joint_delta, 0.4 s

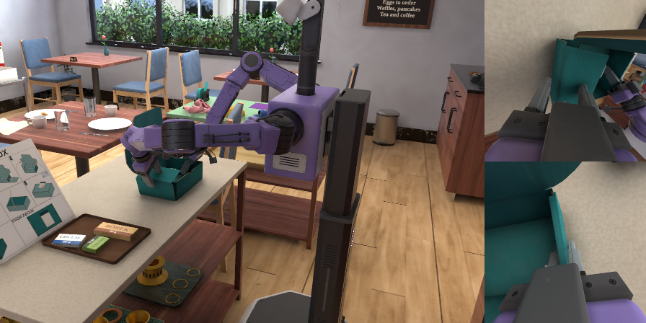R joints 118 7 33 101 -98 -41 113, 555 -83 27, 48 -1 -88, 2 -100 2, 14. L joints 99 49 65 90 -37 -63 43, 548 161 91, 2 -52 -85, 2 -85 52, 54. Torso joints 715. Base. Camera -261 1392 722, 33 -87 -36, -93 -37 3

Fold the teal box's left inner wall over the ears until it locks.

R488487495491474490532497 L595315386505348480755495 B500500500
